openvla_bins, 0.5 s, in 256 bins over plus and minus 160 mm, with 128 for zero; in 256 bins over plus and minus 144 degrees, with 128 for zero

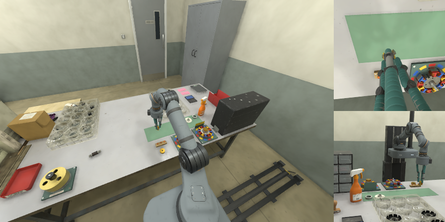R -80 135 976, 0 76 65, 48 -57 67, 22. Base. Camera 821, 0 -77 -64

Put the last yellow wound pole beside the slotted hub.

202 144 112 128 162 156 0 128 128 128
